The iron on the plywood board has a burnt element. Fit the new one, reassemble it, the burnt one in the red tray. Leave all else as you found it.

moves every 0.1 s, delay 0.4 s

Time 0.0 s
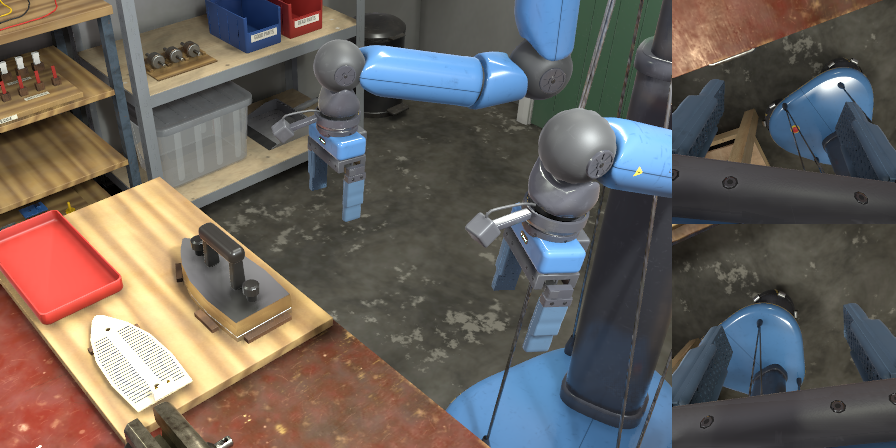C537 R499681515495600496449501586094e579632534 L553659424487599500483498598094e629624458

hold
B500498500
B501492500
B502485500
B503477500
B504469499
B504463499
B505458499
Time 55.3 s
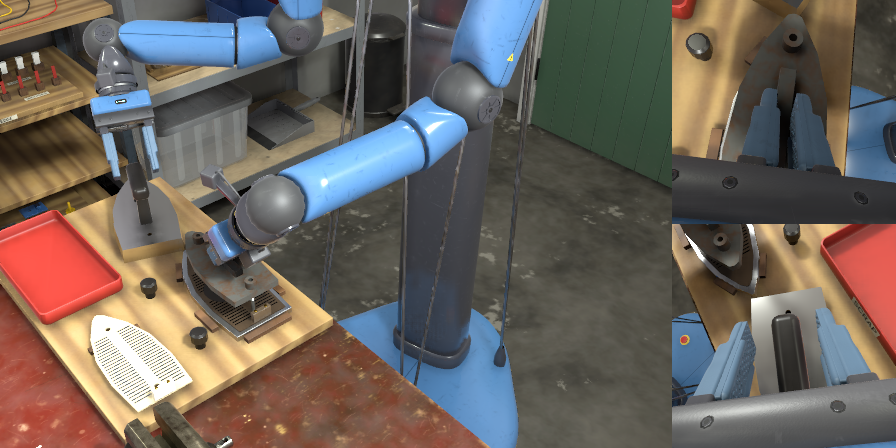C537 R418675529523572435406500467052e483632579 L455684490457574552577500563013e546627502

L507495492500499500500
L514492484500497500500
L520489475500496500500
L525488469501495500500
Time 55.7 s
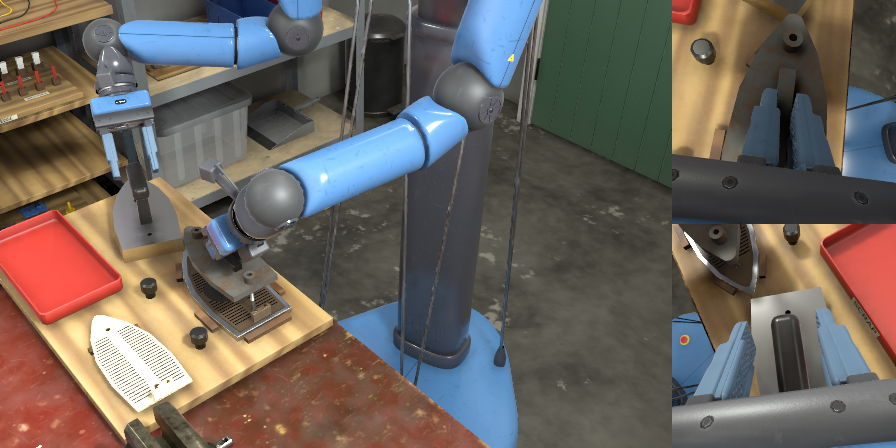C537 R417675529523572435406500467052e483632579 L455683489457573552577500563013e546627502

L528488465500494500500
R502500499 L530489464500494500500
R507500494500499500500 L530491463500495500500
R514500487500497500503 L530494463500495501500
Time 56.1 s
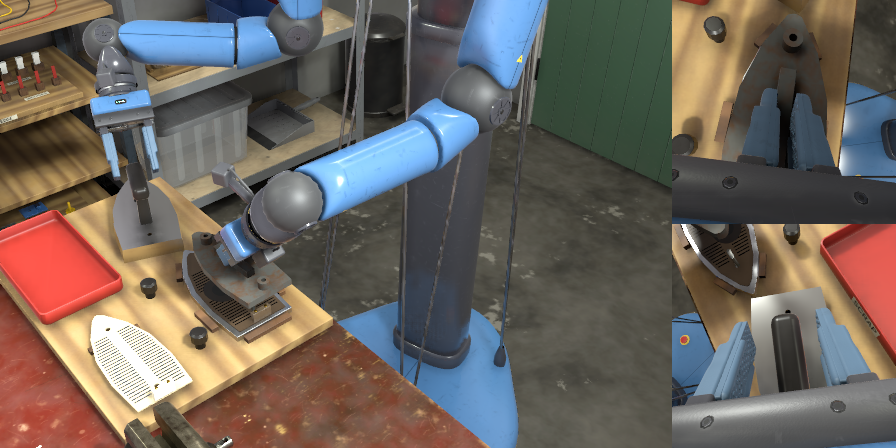C537 R418675529523572435406500467052e483632579 L461680481455574550574500567013e549628501

R522501478500495500500 L530496463500494501500
R527501472500493500506 L531498463500494500500
R530501469500492500500 L530498463500494500500
R532501467500493500500 L528498466500494500500
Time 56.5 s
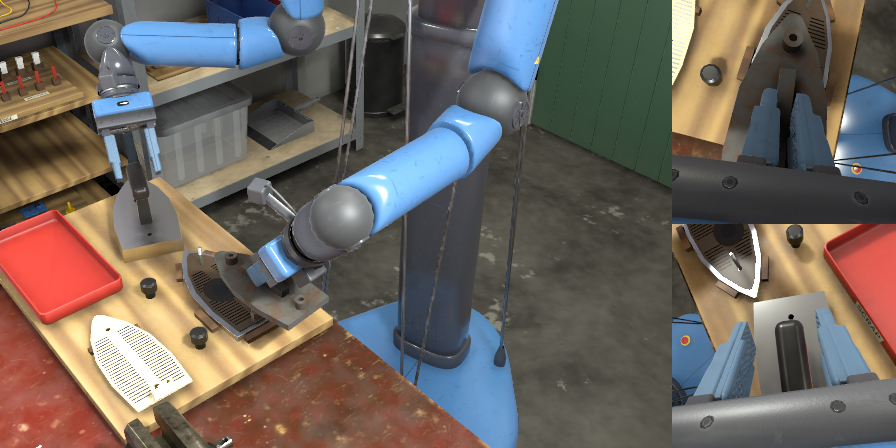C537 R419675527524572435406500466052e484632579 L474676465451574546568500573013e554628499

R533501467500493500500 L522497472500496500500
R532500467499492500505 L516498481501497500500
R532500467499492499500 L509498490
R532501467499492499500 L503497497
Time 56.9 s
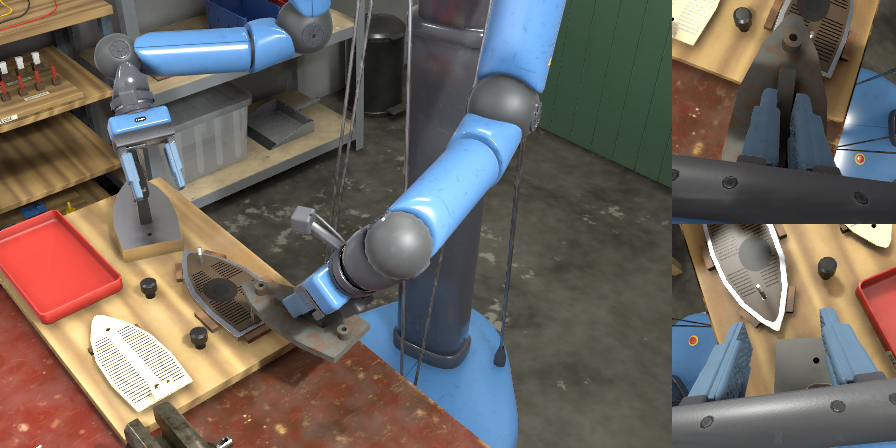C537 R431676514531573438410500456058e487632580 L487676448446573542561500579013e557628494

R531501468498492499500
R528500470498493499503
R523500476499495500500
R517499483499496500500 L501497500500500501500
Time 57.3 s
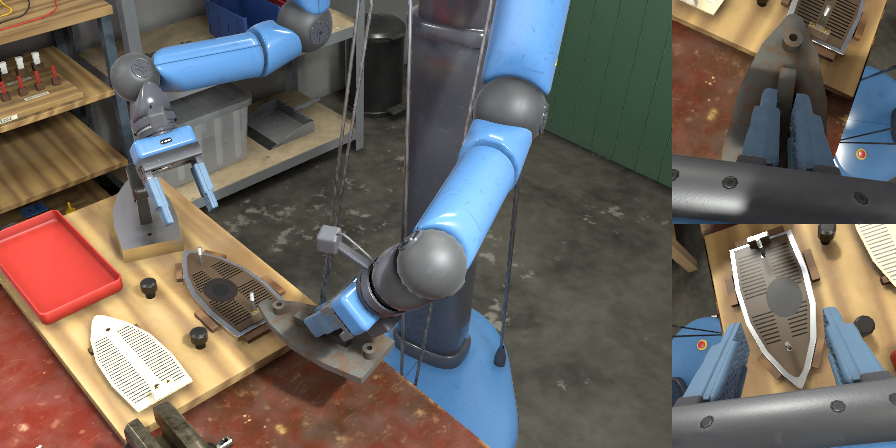C537 R446676499538572442416501446063e487632582 L493676441445573540558499581013e559627490

R509499492
R503499498
hold
hold
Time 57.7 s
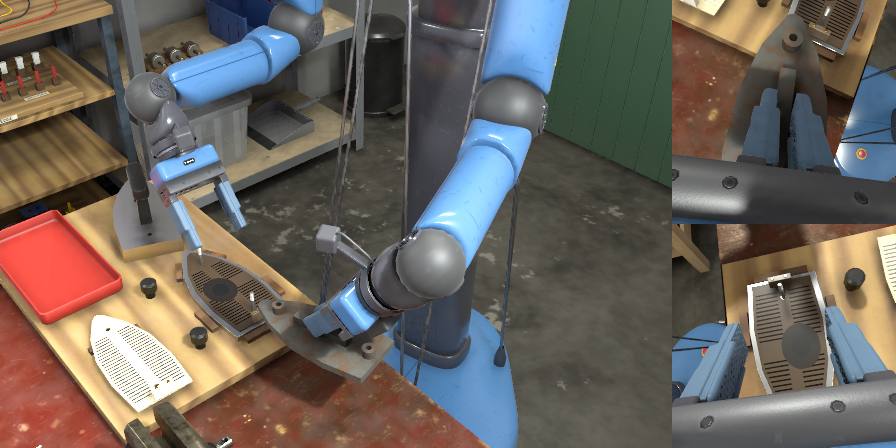C537 R457677487543572445422500438066e484632580 L492676441445573540558499581013e559627490

hold
hold
hold
R500498501e500505500 Le500505501
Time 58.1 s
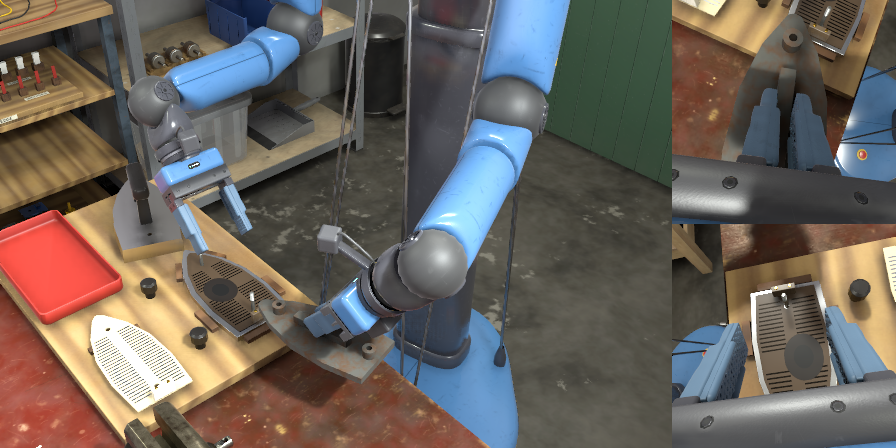C537 R458677485544571445422500437066e483632579 L493676441444573540558500581013e559627490

Re500510500 Le501511501
R500499501e500514500 L500496501e500514501
Re499516499 Le500516500
Re499517499 Le500517500
Re499517499 L501497500e500517500
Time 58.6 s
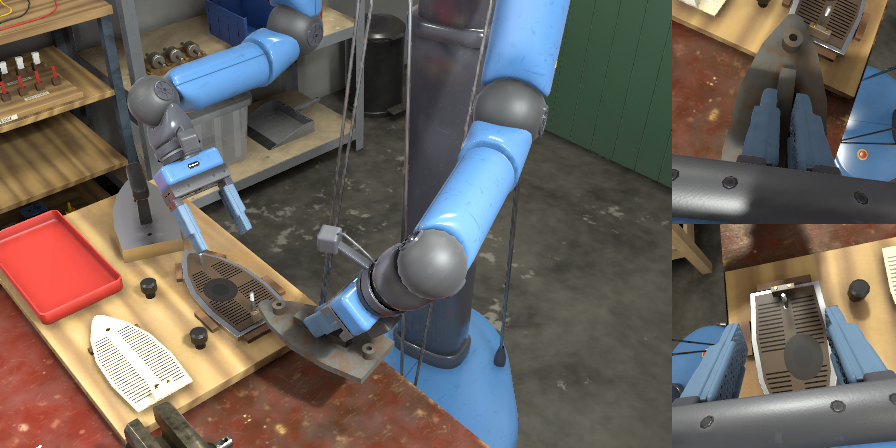C537 R458677485544571445422500437066e483633579 L493676441445573540558500581013e559627490

R500499500e499514499 Le500514499
R500500500e499511499 L501498500e500511499
R501500501e499506499 Le500506500
hold
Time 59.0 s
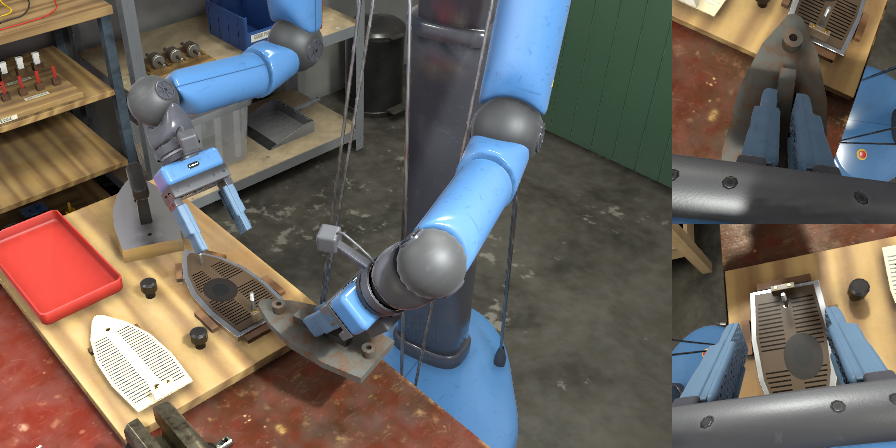C537 R458677485544571445422500437066e483640579 L492676441445573540558500581013e559634490

hold
hold
hold
R504505496500500500496
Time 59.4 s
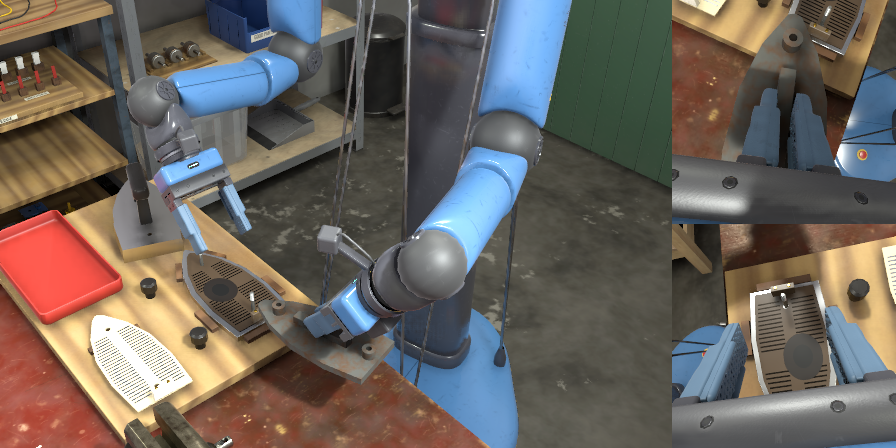C537 R458677485544571445422500437066e483645579 L493676441444573540558500581013e559639490

R509512490500500500489
R513518485
R516521483499499500482
R518523481
R518523481500500500496
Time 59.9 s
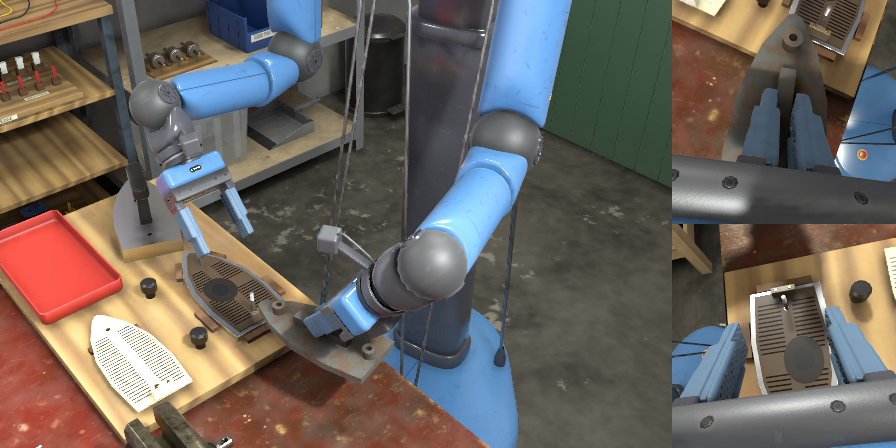C537 R460679484544571446422500437066e483645579 L493676441445573540558500581013e559639490

R516521483
R513519486
R509515490
R506510493
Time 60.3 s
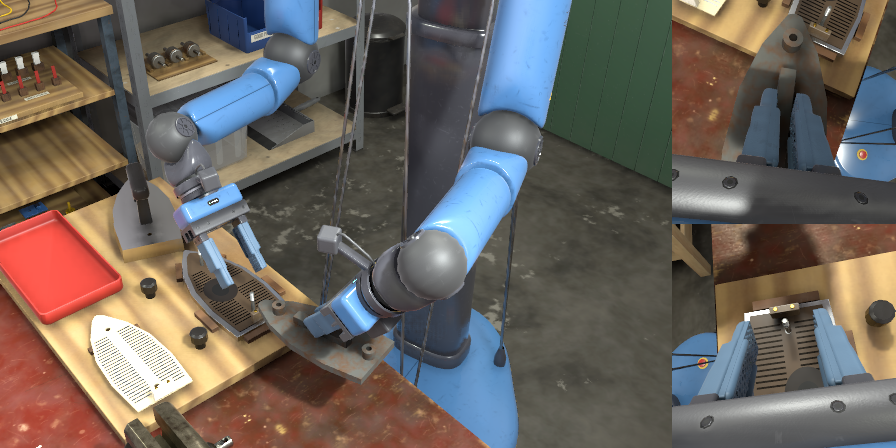C537 R467688475545571446423500436044e481645577 L493676441445573540558500581013e559639490

R504505497
R502502499
hold
hold
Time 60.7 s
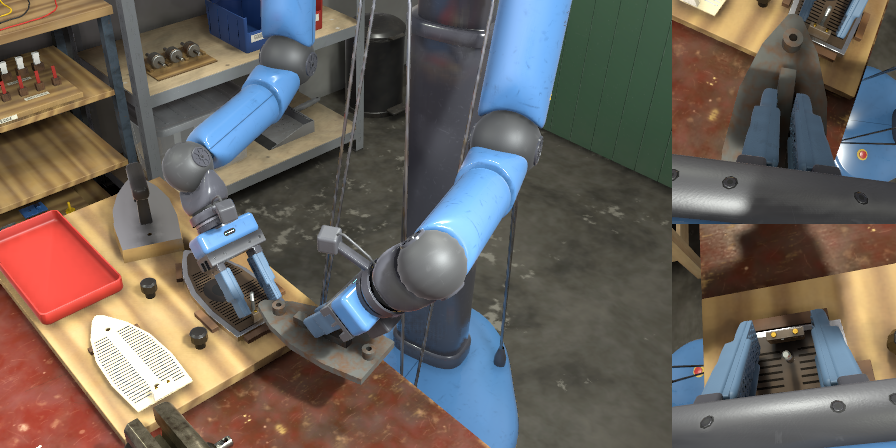C537 R472696469545571446423500436044e480645573 L493676441445573540558500581013e559639490

R501500501500500500460
R501500501500500500460
R500499501499500500460
hold
R500499501500500500468
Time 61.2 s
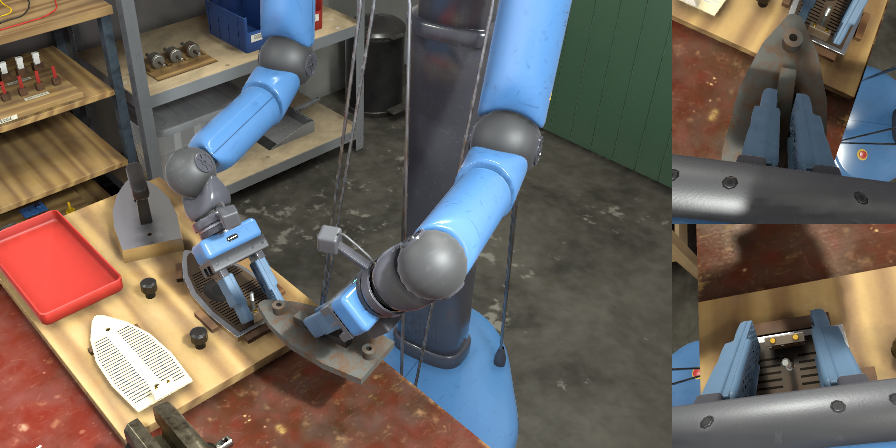C537 R472697468545571446423500436044e479644572 L493676441445573540558500581013e559639490

hold
hold
R500493501
R500486501
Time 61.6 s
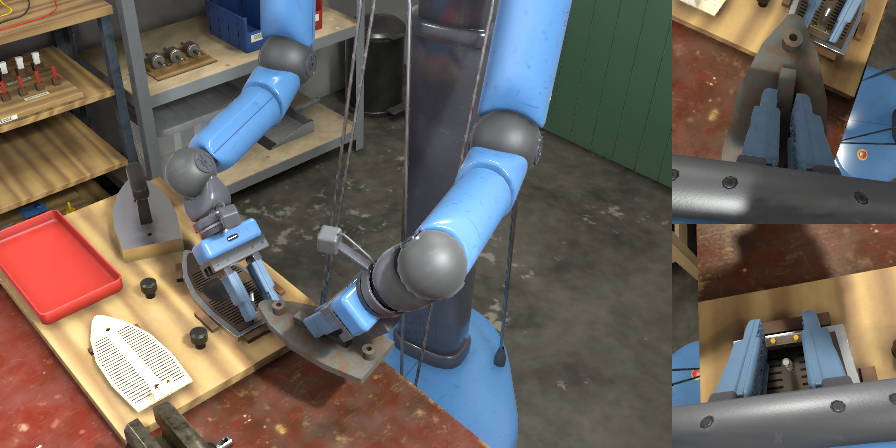C537 R472697469545571445423500436031e480644573 L493676441445573540558500581013e559639490

R500477501
R500470501
R499470501
R499475502
R500485502
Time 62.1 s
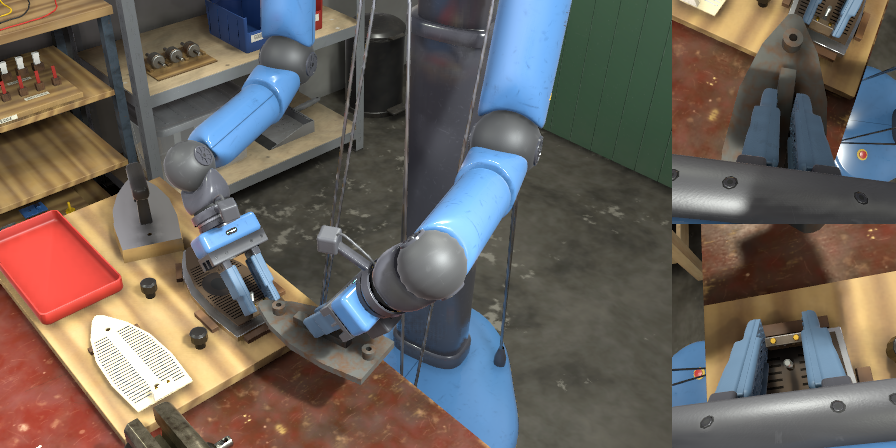C537 R472693469545571445423500436031e480644573 L493676441445573540558500581013e559639490

R500495501
hold
hold
R490500503
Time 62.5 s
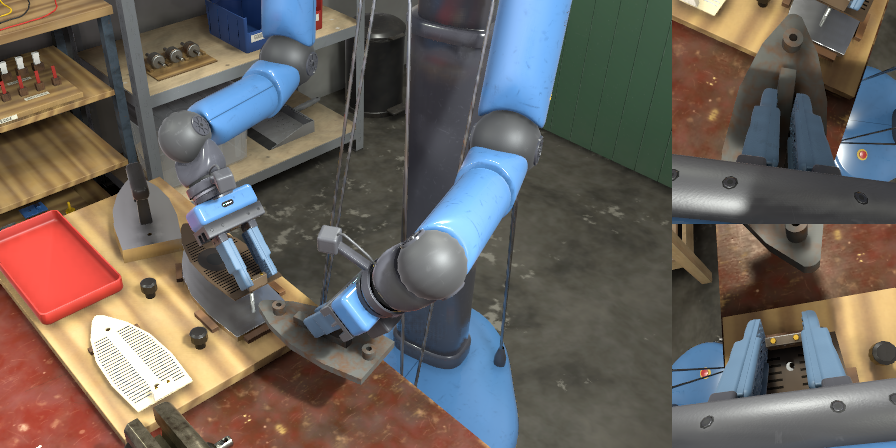C537 R472682469545571445423500436031e480645573 L493676441445573540558500581013e559639490

R479501505
R468502507
R459502508
R454502509
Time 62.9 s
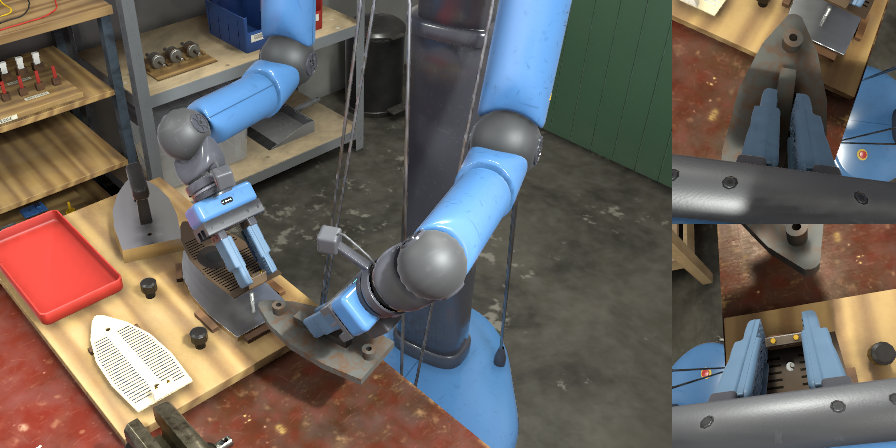C537 R471682469545571445423500436031e480645573 L493676441445573540558500581013e559639490

R453503510
R453503510
R453502510
R452502510
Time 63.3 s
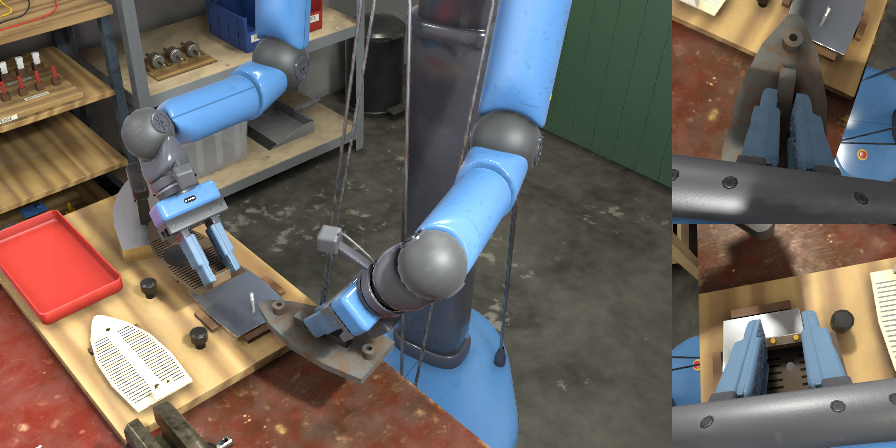C537 R456683472545570445423500436031e477644570 L493676441444573540558500581013e559639490

R452503509
R452503509
R453503510
R455502510
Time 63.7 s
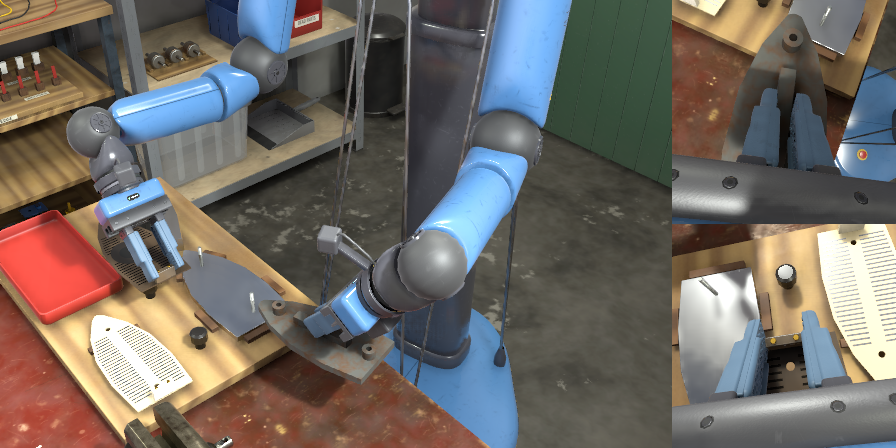C537 R435684476545570445423500436031e468642564 L493676441444573540558500581013e559639490

R458502509
R466502507
R475501506
R487499504
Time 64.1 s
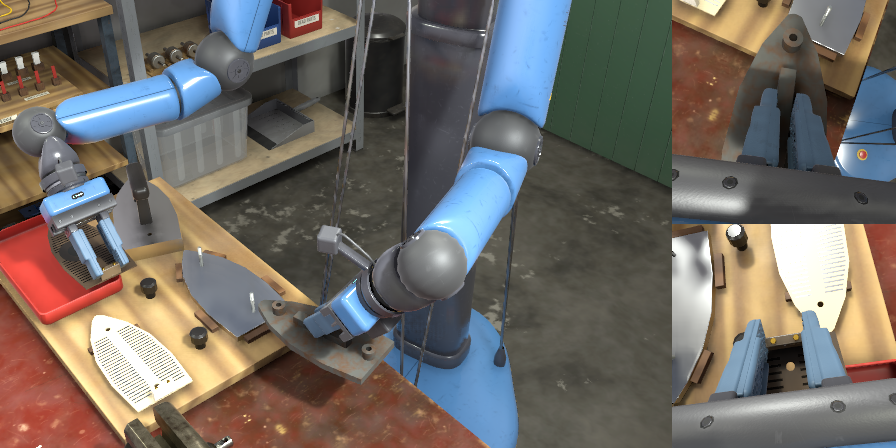C537 R413686480546570445423500436031e454638558 L493676441445573540558500581013e559639490

R496499501
hold
hold
R501508502
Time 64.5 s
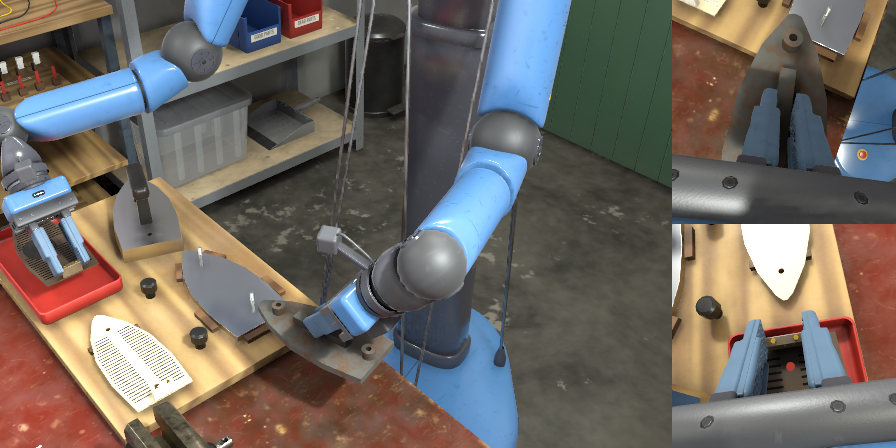C537 R400687483545570445423500436031e442632555 L492676441445573540558500581013e559639490

R501517503
R500521502
R500521501
R501516501
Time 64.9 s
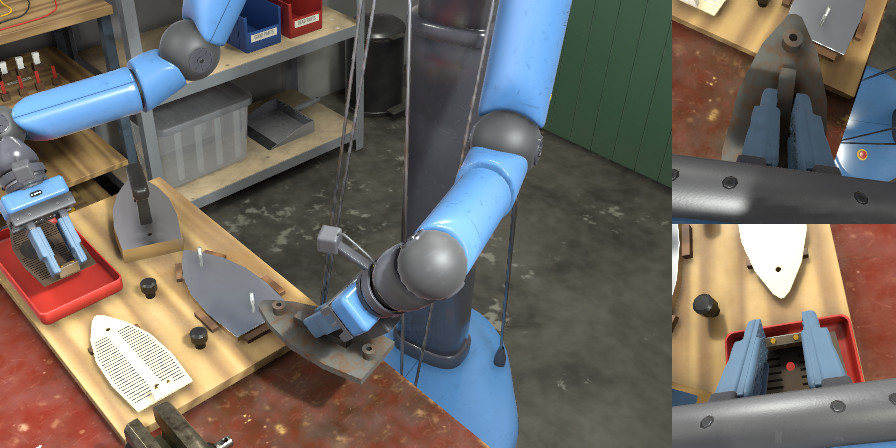C537 R399687483545571445423500436031e441631555 L493676441445573540558500581013e559639490

R501510502
R500505501
R500503501500500501515
hold
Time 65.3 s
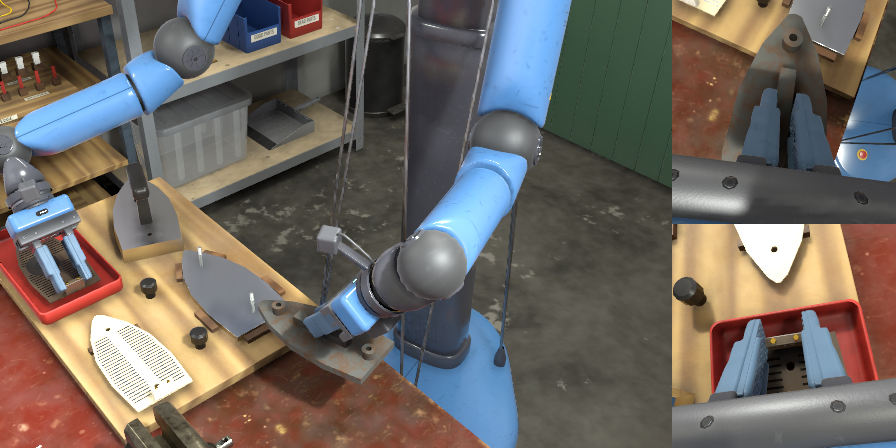C537 R400696483545570445423500436031e439630554 L492676441445573540558500581013e559639490

hold
hold
hold
hold
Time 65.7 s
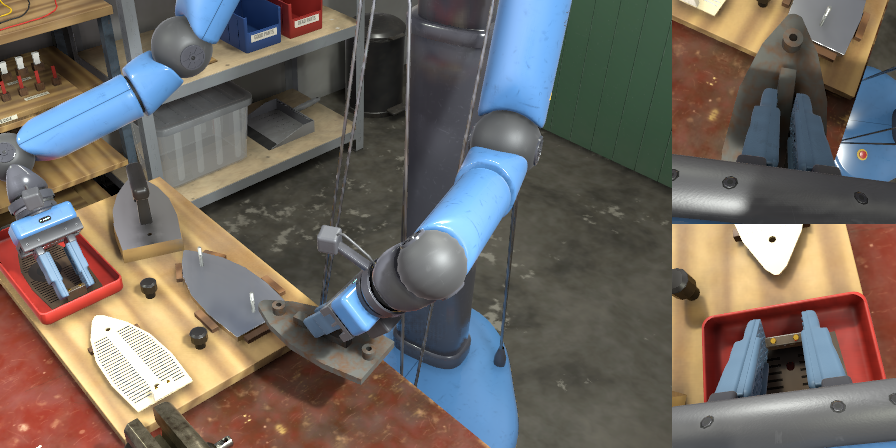C537 R400699484545571445423499436031e438629553 L493676441445573540558500581013e559639490

R499487502
R499475502500500500503
R506468495
R515466485500500499508
R524474473
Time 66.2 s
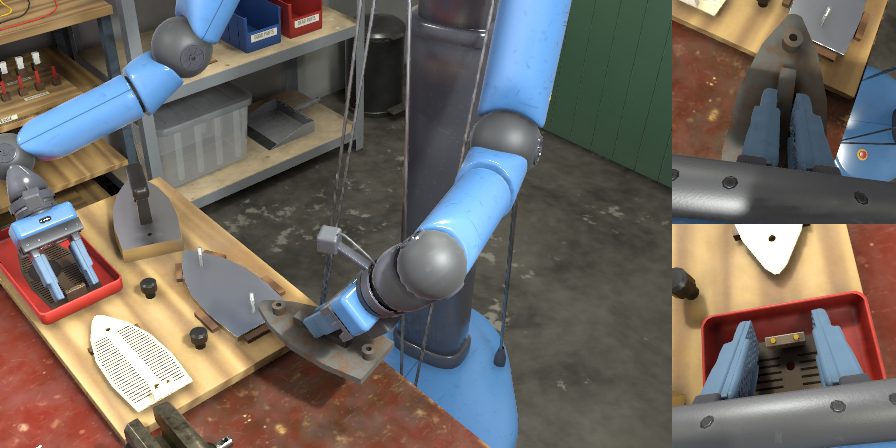C537 R400699484545571445423499436046e439629553 L493676441445573540558500581013e559639490

R531485464500500500513
R534489460
R535489460500500499505
R534489461
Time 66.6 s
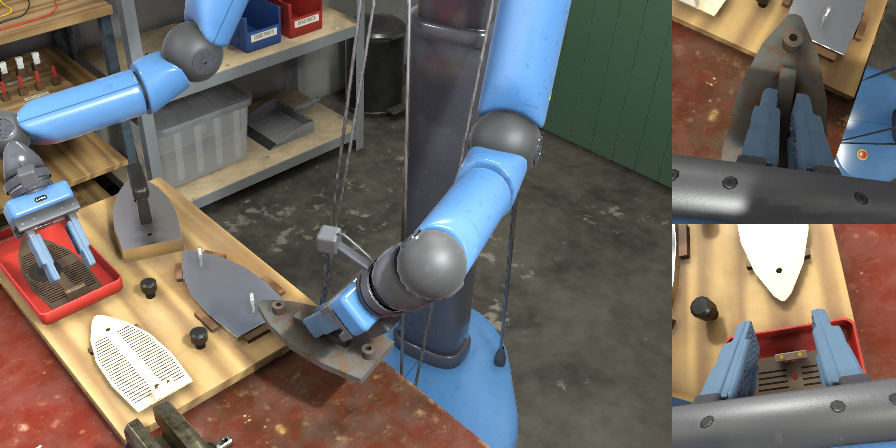C537 R402686481545571445423500436046e443632554 L492676441445573540558500581013e559639490

R531490464499500500500
R526492471
R519493479
R510496489
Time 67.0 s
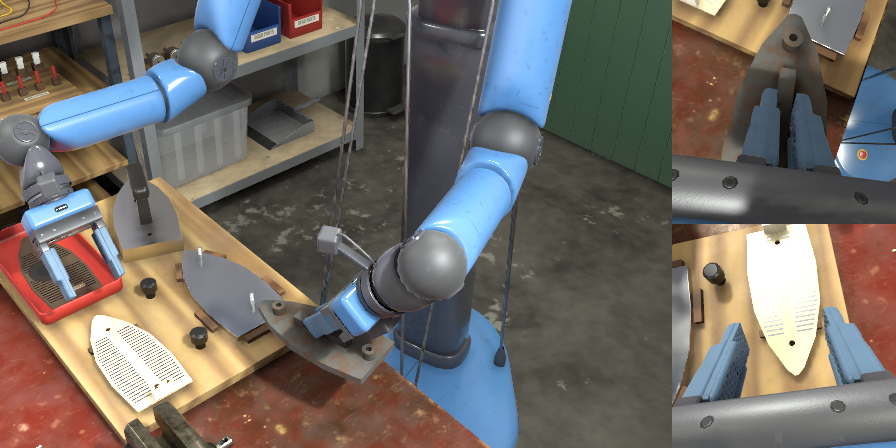C537 R416681464545571446423500436064e449633549 L493676441445573540558500581013e559639490

R503498498500500500503
R500499501
hold
hold
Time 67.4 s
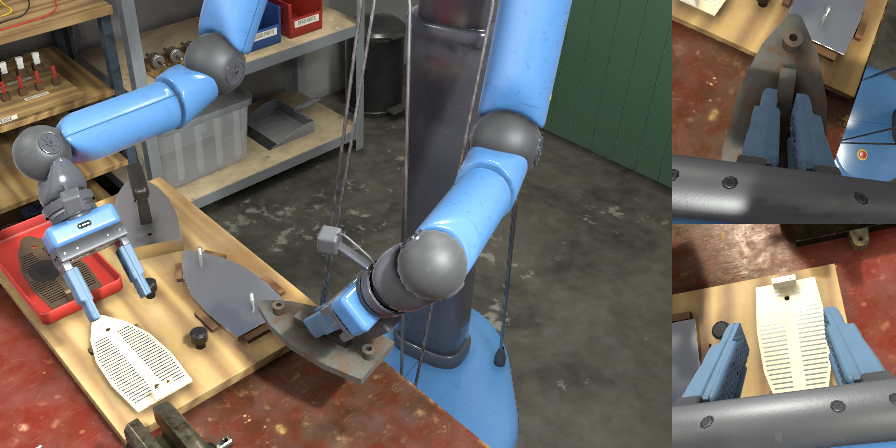C537 R428678450545571446423500436064e453632543 L493676441445573540558500581013e559639490

hold
hold
hold
hold
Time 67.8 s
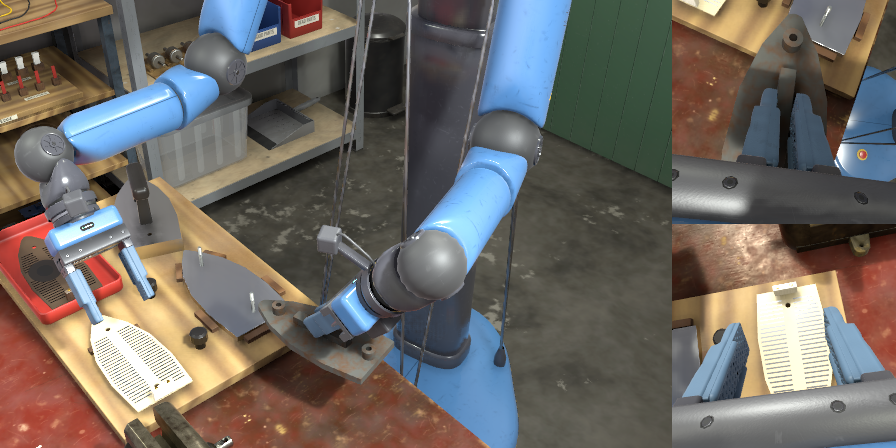C537 R428677449545571446423500436067e453632543 L493676441445573540558500581013e559639490

hold
R500499502
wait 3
R505505496499500500495
R509511490499500500488
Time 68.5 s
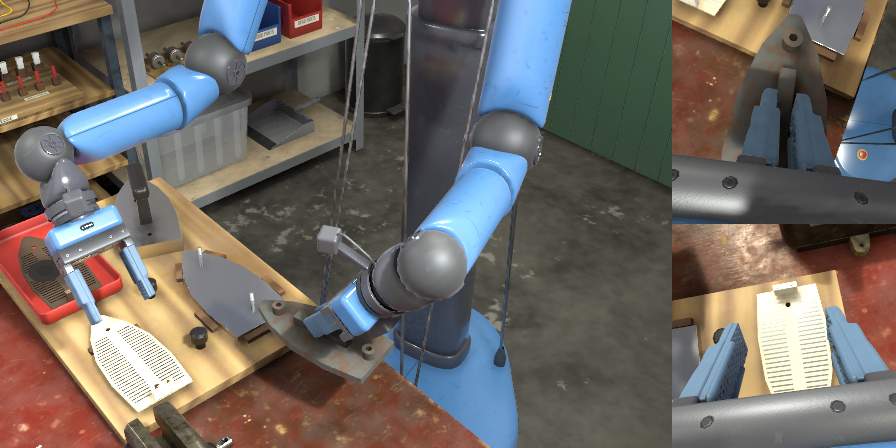C537 R428677449545571446423500436067e453632543 L493676441445573540558500581013e559639490

R513517485
R516521481500500500481
R518523480
R517522480500500500496
R515521483
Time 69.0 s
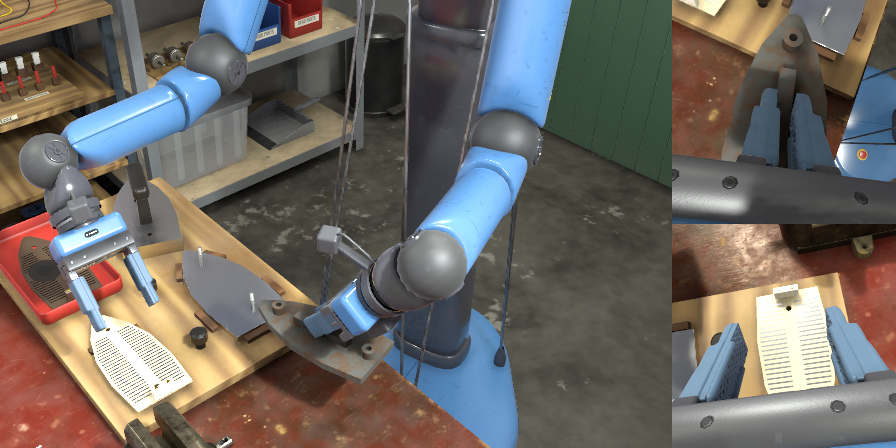C537 R430680447545571445423500436067e453632542 L493676441445573540558500581013e559639490

R513518485
R509514489
R506510493
R504506497
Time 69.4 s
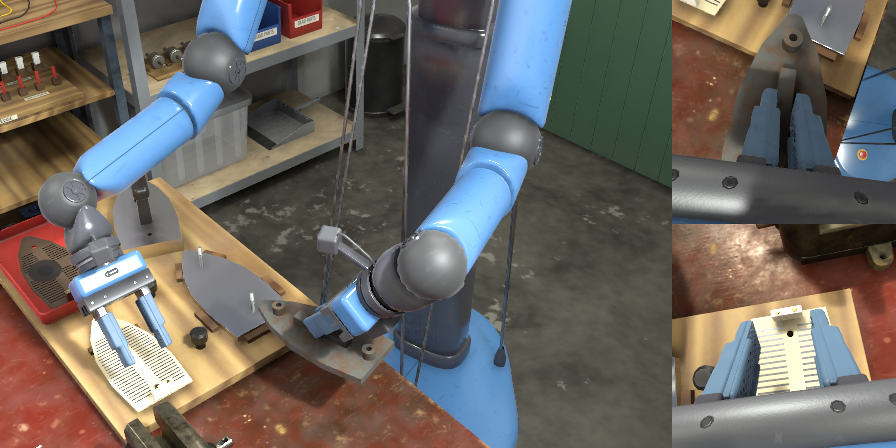C537 R438690438545571446423500436044e453628535 L493676441445573540558500581013e559639490

R503502499
hold
hold
R500499501500500500460
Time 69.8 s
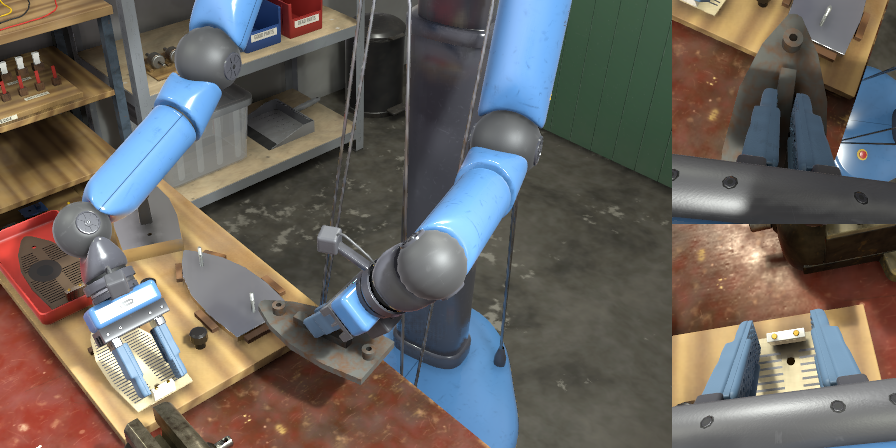C537 R442697433545571446423500436044e452623528 L493676441445573540558500581013e559639490

R500499501500500500460
R500499501500500500460
hold
R500499501500500500460
R500499501500500500490
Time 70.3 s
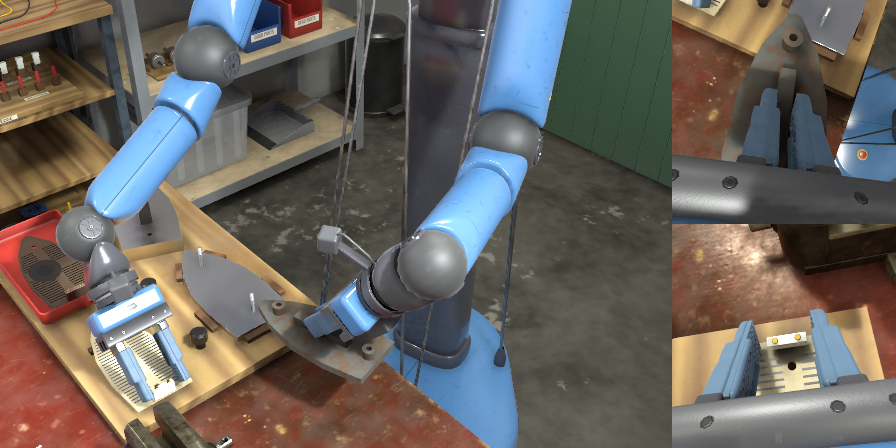C537 R443698432545571446423500436044e452623527 L493676441445573540558500581013e559639490

R500498500500500500490
R500491500500500500490
R500484501
R501480502
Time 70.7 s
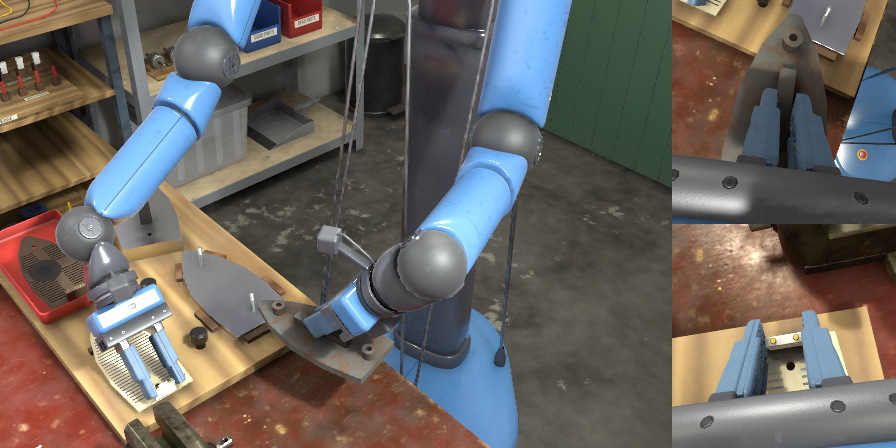C537 R442698432545571446423500436031e452623527 L493676441445573540558500581013e559639490

R501480501
R501488501
R501496501
hold
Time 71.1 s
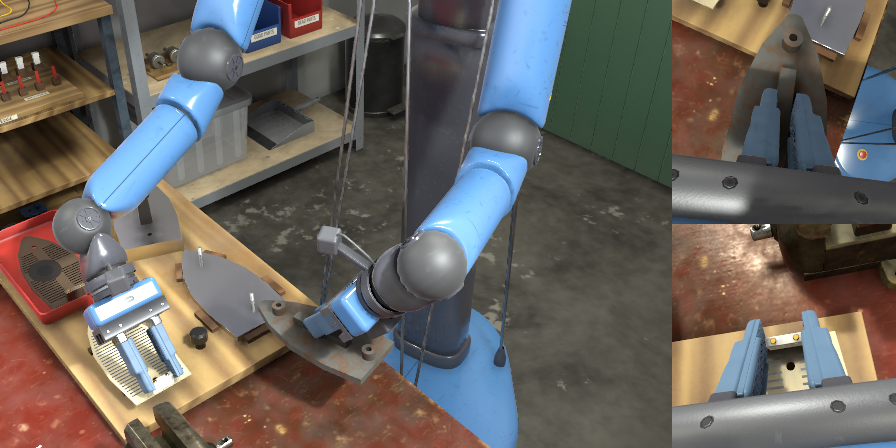C537 R442694432545571446423501436031e453624529 L492676441445573540558500581013e559639490

hold
R506496508
R512493516
R520492524
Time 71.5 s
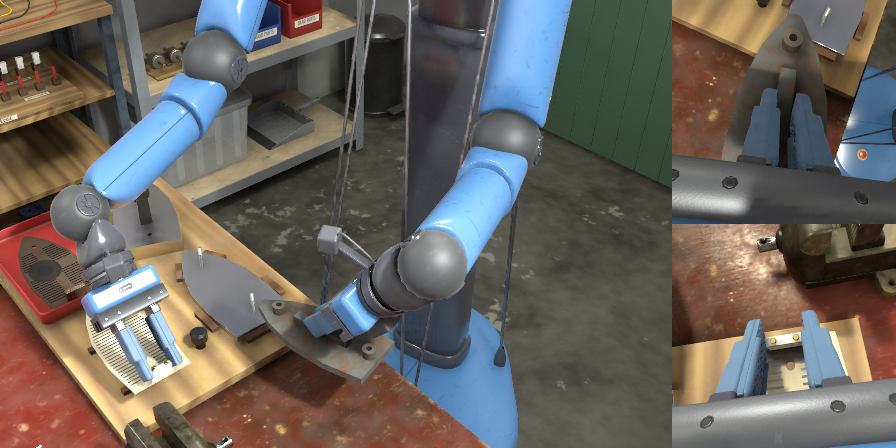C537 R443689432545571446423500436031e455626531 L493676441445573540558500581013e559639490

R525490530
R528491534
R529493536
R530496537
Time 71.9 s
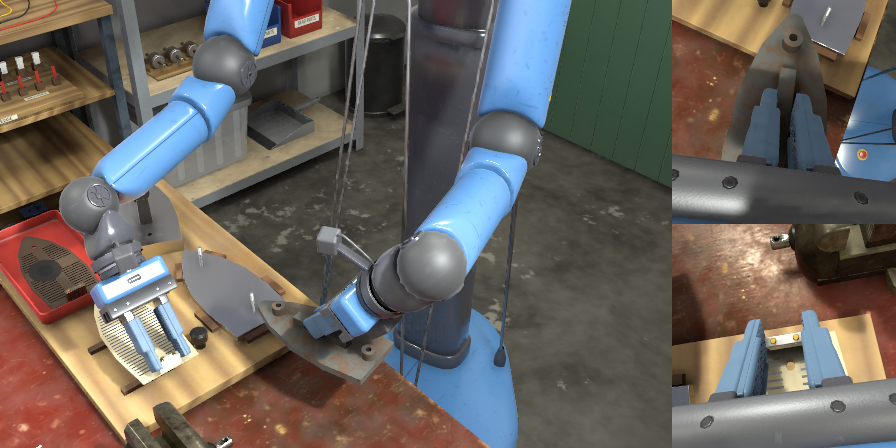C537 R446688436545571446423500436031e457630535 L492676441445573540558500581013e559639490

R529498536
R528499535
R526501532
R520504524
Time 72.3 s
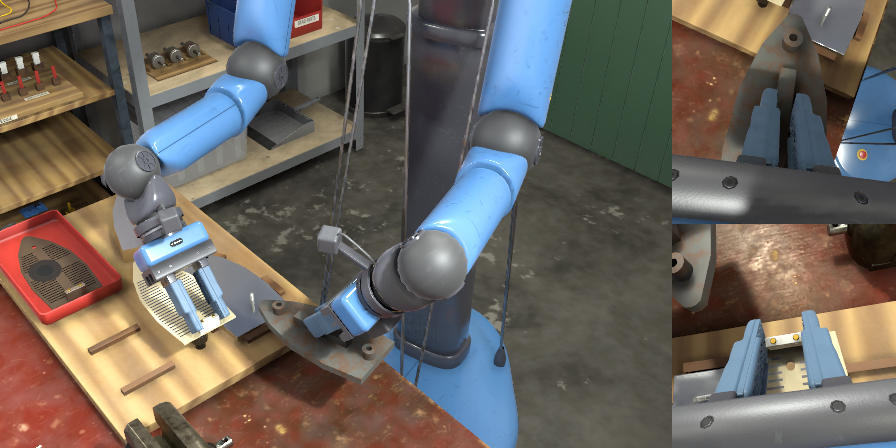C537 R458685452545571446423500436031e468640552 L493676441445573540558500581013e559639490

R513506516
R506504508
hold
R500500500
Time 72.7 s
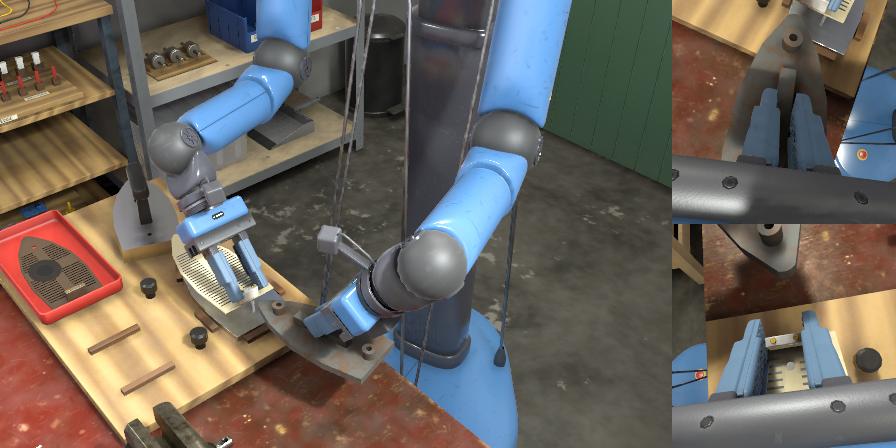C537 R470685466545571446423500436031e477644569 L493676441445573540558500581013e559639490

hold
hold
hold
R500501501
